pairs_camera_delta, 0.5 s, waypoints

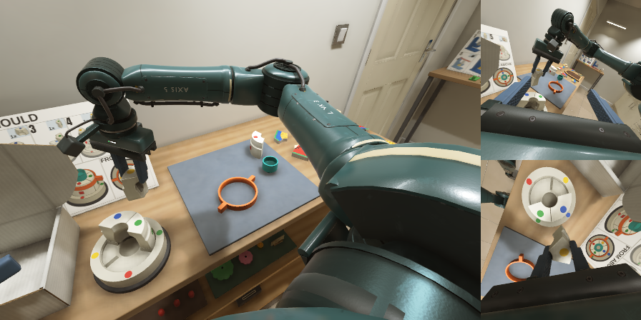R -238 32 472, -11 75 65, -96 -24 12, 35. L -297 102 251, 57 -47 68, 81 21 -54, 110. Base. Camera 517, 0 -77 -64

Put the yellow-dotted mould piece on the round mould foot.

R: position x=-64 y=+68 z=-77 rotation rx=-0.1 ry=-26.4 rz=-21.8 grip=-8 | L: position x=+0 y=+0 z=+0 | base forward=+0 left=+0 turn_left=+0.0
